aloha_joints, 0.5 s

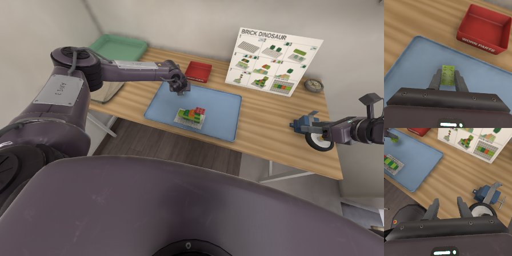R joints 118 103 -113 120 -62 6 -104, 448 -365 209, 47 33 -82, 56 -83 0, 44. L joints 83 34 -111 78 -44 -34 -34, 665 219 46, 59 17 -79, 28 -96 0, 30. Torso joints 723. Camera 118 14 634, 45 11 -89, 24 -97 0
[1.451, 0.586, -1.936, 1.369, -0.772, -0.589, -0.602, 0.28, 2.051, 1.791, -1.977, 2.103, -1.080, 0.106, -1.818, 0.40, 0.723]

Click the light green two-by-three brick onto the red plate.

[1.637, 0.836, -1.951, 1.709, -0.695, -0.409, -0.986, 0.00, 2.051, 1.790, -1.978, 2.102, -1.079, 0.106, -1.819, 0.40, 0.723]
